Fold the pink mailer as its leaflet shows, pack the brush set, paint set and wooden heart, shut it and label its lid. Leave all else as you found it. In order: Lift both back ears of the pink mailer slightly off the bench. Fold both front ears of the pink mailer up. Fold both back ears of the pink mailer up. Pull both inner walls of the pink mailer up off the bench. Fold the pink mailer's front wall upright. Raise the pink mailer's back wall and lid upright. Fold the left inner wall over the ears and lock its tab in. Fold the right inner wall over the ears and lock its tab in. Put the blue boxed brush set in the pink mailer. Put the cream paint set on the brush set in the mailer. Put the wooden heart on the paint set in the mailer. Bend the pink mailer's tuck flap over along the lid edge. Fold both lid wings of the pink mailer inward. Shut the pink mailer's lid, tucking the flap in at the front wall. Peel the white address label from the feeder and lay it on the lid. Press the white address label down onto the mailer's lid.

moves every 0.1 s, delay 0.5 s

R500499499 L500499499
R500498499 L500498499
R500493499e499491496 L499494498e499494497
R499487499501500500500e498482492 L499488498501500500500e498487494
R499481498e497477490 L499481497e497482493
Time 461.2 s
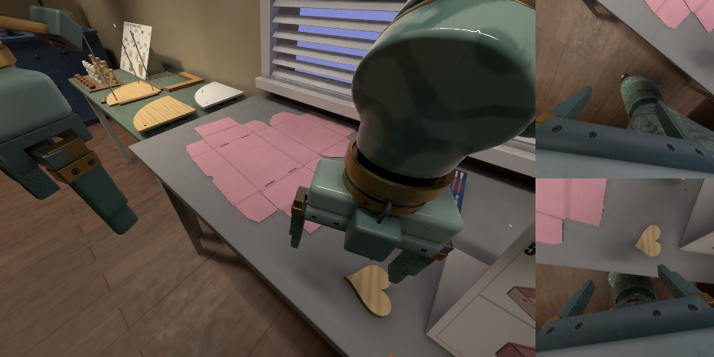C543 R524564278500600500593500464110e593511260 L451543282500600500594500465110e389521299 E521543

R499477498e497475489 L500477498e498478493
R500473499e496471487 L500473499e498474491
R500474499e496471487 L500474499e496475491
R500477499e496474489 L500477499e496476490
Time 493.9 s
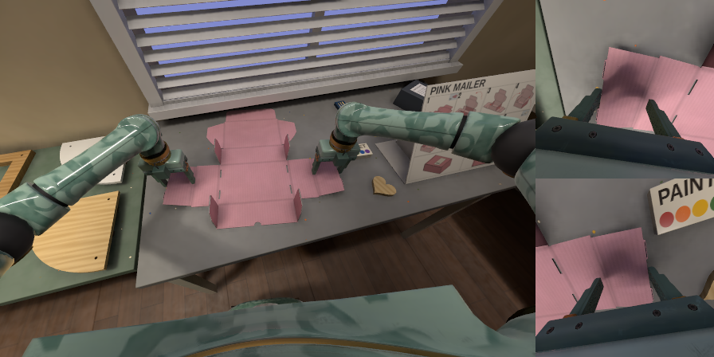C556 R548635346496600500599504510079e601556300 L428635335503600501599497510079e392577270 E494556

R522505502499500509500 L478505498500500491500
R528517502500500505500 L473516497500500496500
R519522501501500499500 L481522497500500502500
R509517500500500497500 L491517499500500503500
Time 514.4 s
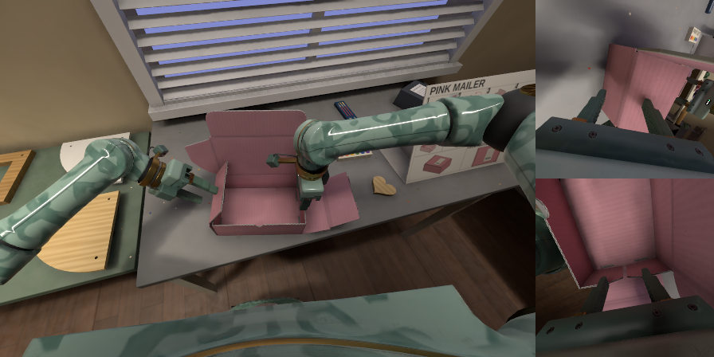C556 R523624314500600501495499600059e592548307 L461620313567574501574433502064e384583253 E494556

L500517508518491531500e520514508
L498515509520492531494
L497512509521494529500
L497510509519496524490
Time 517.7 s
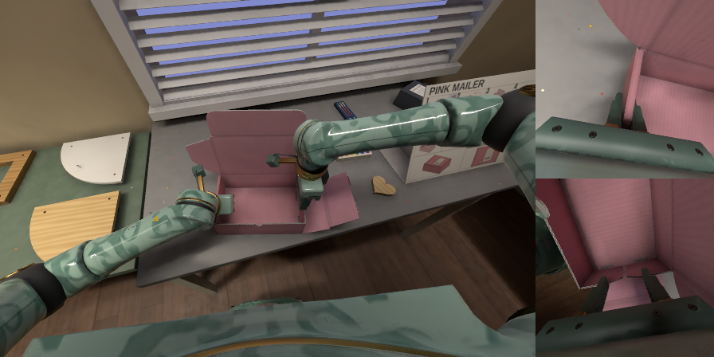C556 R523624315500600501496499600058e592549307 L464636320499584554600500502010e401597256 E494556

hold
R501505499 L498512502502499502540
R502498498499502500500 L497511502502499506500
R509480493495510504500 L492510502502500514500e511505503
R516462488491519509500 L489509502503500520500e516506505
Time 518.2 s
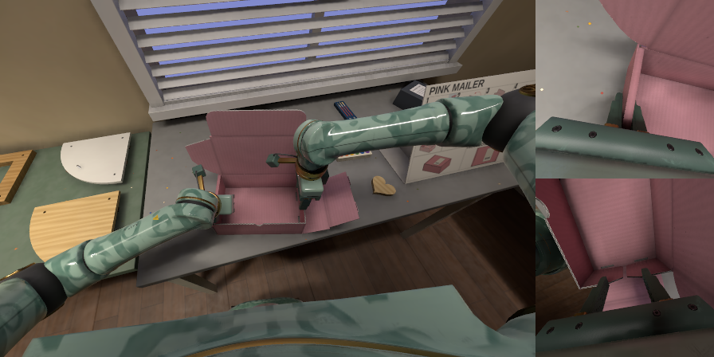C556 R523624315500600501496499600058e592548308 L464637319499585553600500502009e401597256 E494556

R525454484488524512500 L491510502503500516500
R532459482487525512497 L496511502
R541472488487526512500
R547488498487526512493
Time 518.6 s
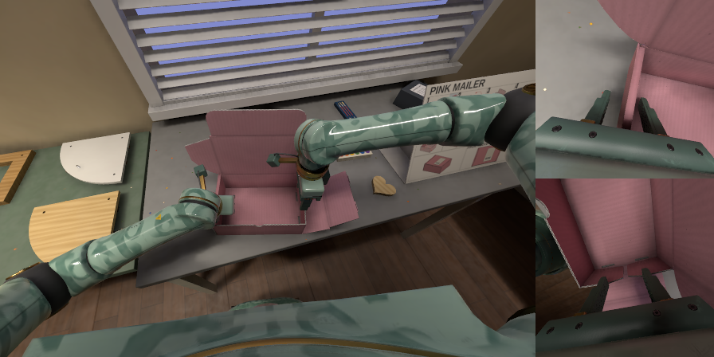C556 R524622314500600500498500600059e593548307 L463637319494585552600505502049e402597256 E494556

R548507509487525512500 L498510502
R545520517487525511494 L498509502
R542527521487525511500
R542528522488526511495
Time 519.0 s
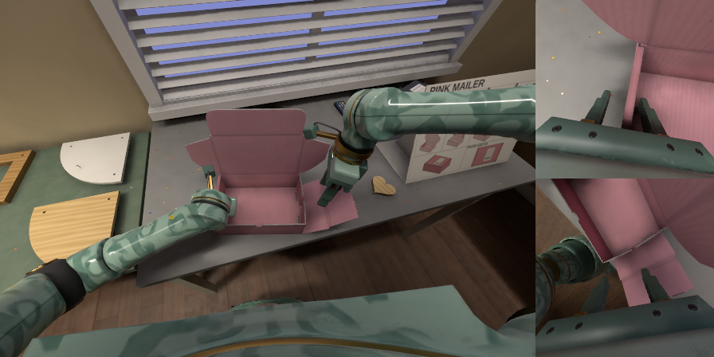C556 R535605307481597487530518594056e611540296 L461637319481583552598521501049e407599258 E494556

R543529523488526511500 L498509502
R541529522488525511494
R533532517488525511500
R520533508489525511494
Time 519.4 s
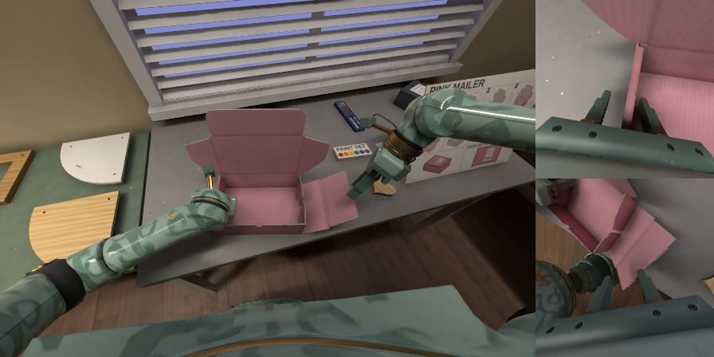C556 R554609311459589480556541572044e627542276 L461637319481583552598521501049e407599258 E494556

R492524492489525511500
R465514480489524510500e504502490 L498509502
R451512483493515507500
R452515493497506503500
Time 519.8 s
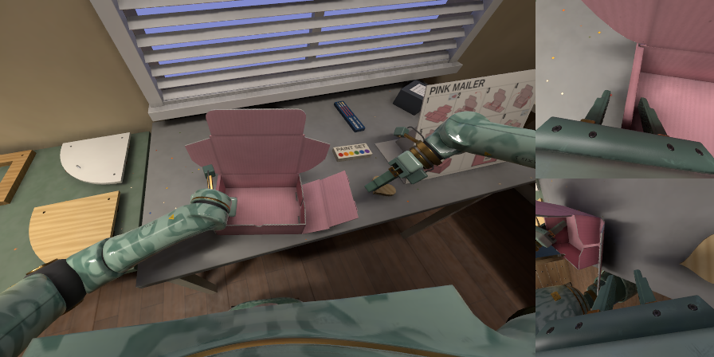C556 R572621319439577484568562538033e631546269 L461637319481583552598521501049e407599258 E494556

R465513498
R481506500
hold
hold
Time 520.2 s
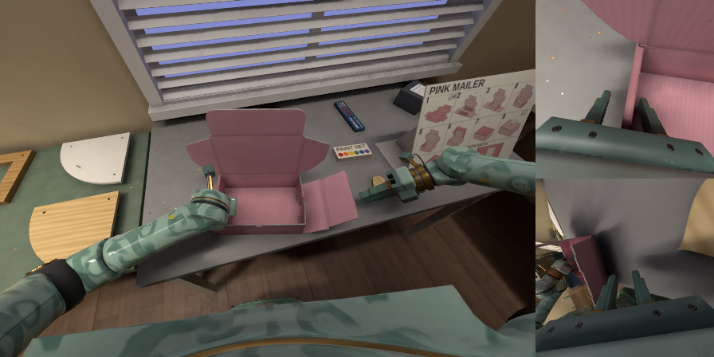C556 R566630315424565496565576504027e631549266 L461637319481583553598521501049e407599258 E494556

R499500501
hold
hold
hold
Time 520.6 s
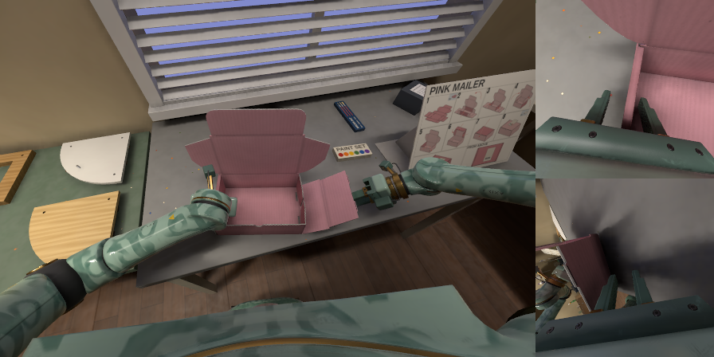C556 R554634314423564497564577502027e629553271 L461637319481583552598521501049e407599258 E494556

R499501501
R499501502
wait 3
R490493500499500488524
R481484499499500477500
R476477501501500475519
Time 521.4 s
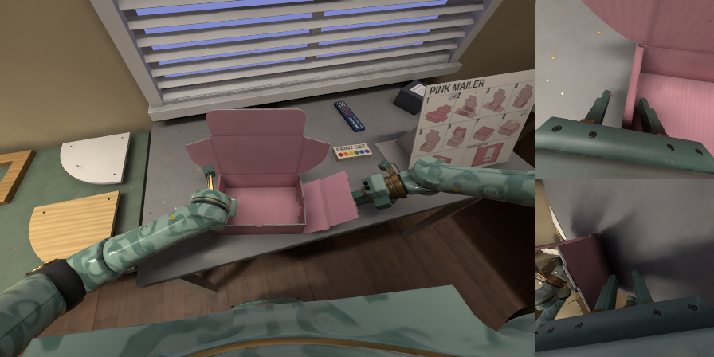C556 R553635314423564497564577502027e628553271 L461637319481583552598521501049e407599258 E494556

R473474502
R469473502500501499507
R465476500499501507500
R465483500500500509500e491499513
R468494500500500509500
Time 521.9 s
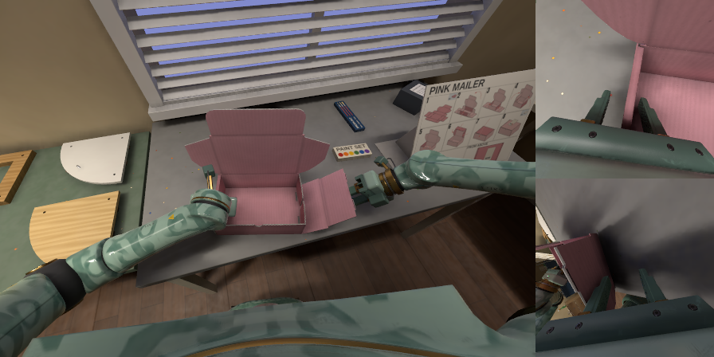C556 R550631314434575497575566502051e628548274 L461637319481583553598521501049e407599258 E494556

R471502501500500508500
R475508500499500506500
R477511501500500502494
R482514502504503495500
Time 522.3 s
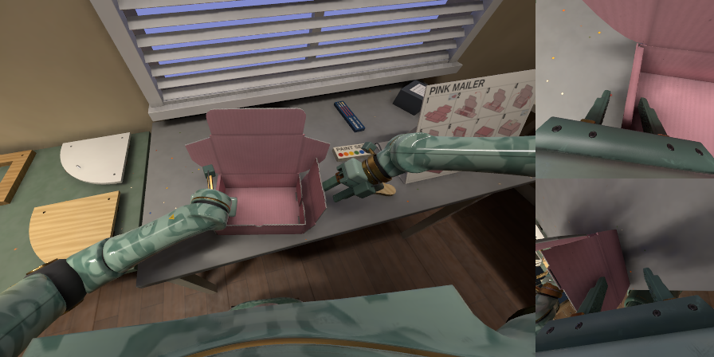C556 R537621314440580498580560502064e624543281 L461637319481583552598521501049e407599258 E494556

R488517502507505488494e484501517
R493517503511507481500e484513513
R498518506514509475495e480522514
R501517510519510471500
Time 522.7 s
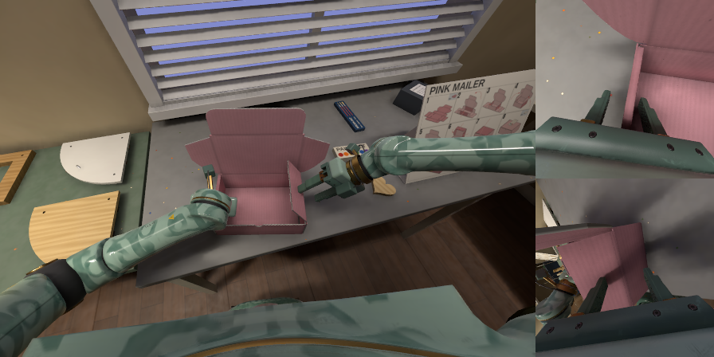C556 R525620314432573498573568502064e620546286 L461637319481583552598521501049e407599258 E494556

R502515511521509469494
R502512511522507471500
R503510510522504474492
R504509508517502481500
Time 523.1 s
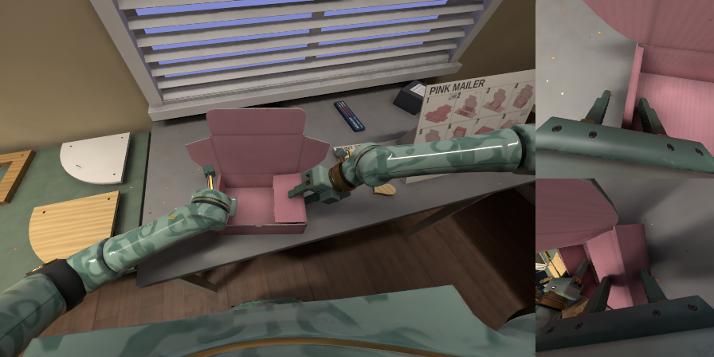C556 R520626314443582508582556503052e613548293 L461637319481583552598521501049e407599258 E494556

R504510506510501489489
R506507503505501495500
R507506502501500498495
R508509501
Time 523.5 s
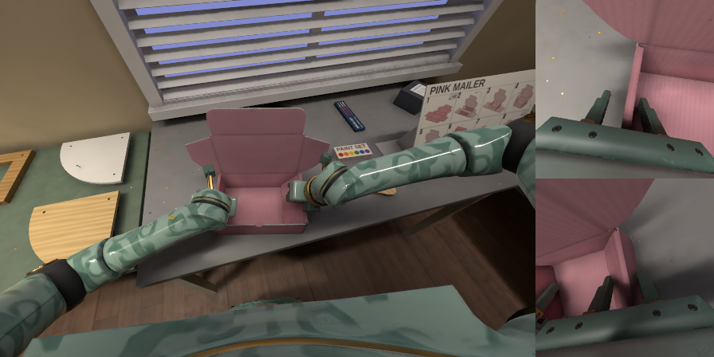C556 R520632318481590539598519503041e598556303 L461636319481583552598521501049e407599258 E494556

R509513501
R509516501499501497500
R509519502
R509518501
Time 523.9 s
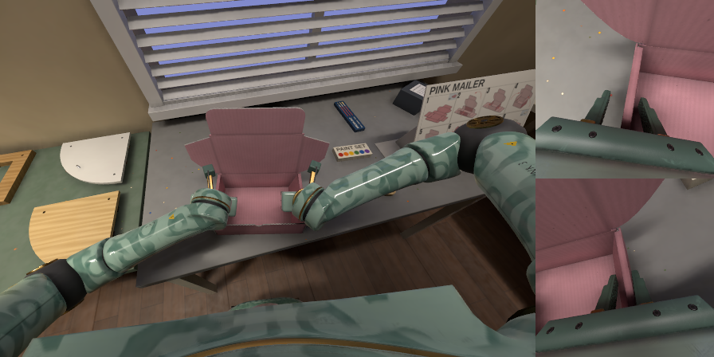C556 R521634320497584555600502503025e588561306 L461636319481583552598521501049e407599258 E494556

R509516501
hold
hold
R510507501e499496502
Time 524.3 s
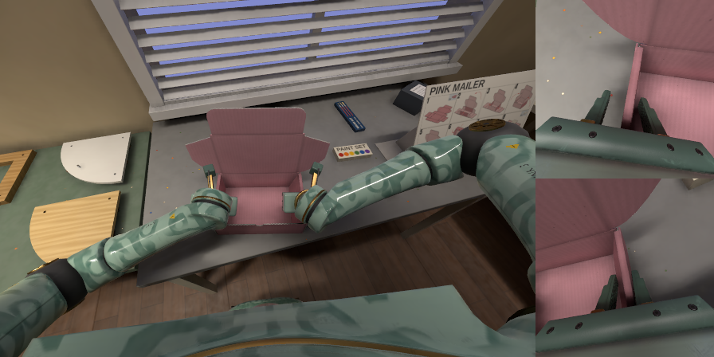C556 R521634320495583556600503504026e590562305 L461637319481583552598521501049e408599259 E494556

R510501501
R509499502
hold
R505504502
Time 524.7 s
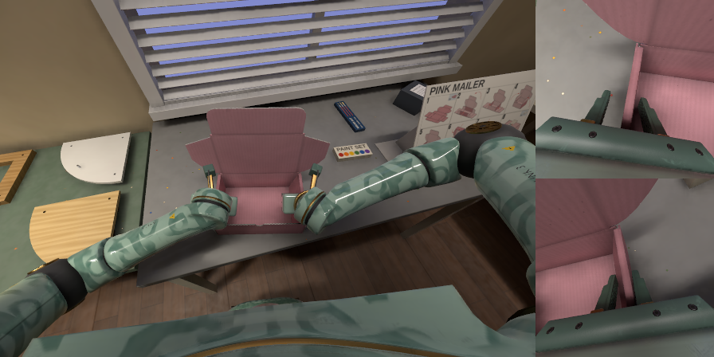C556 R521635320495582557600504504026e589562305 L461637319481583552598521501049e408599259 E494556

R504509502
R504511502
R505513502
R505512501
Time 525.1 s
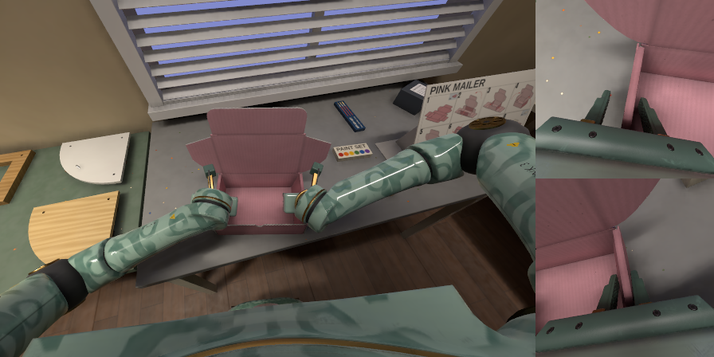C556 R522635319497584554600502503022e589561305 L461636319481583552598522501049e408599258 E494556

hold
hold
R505505502
R505501502
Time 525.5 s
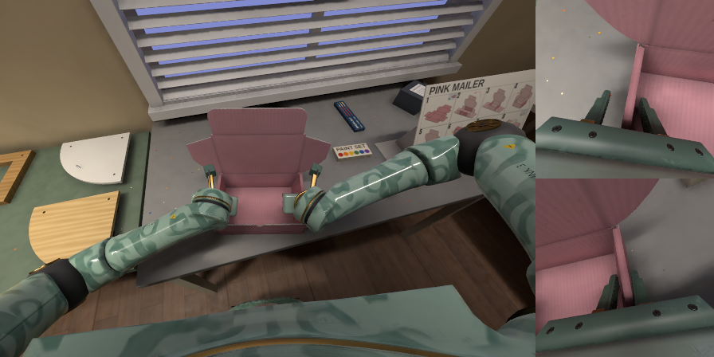C556 R522636320497583555600502503023e589562305 L461637319481583552598522502049e408599258 E494556

R505500502
R505500502500500498490
R505500502501500498490
R504500502501500498490
R503501502501500498491
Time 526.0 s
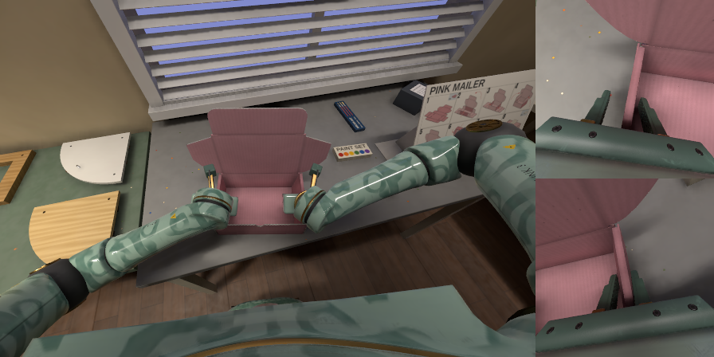C556 R522636320497584554600502503023e589562305 L461636319480583552598522502049e408599258 E494556

hold
hold
R501502501
R501506502
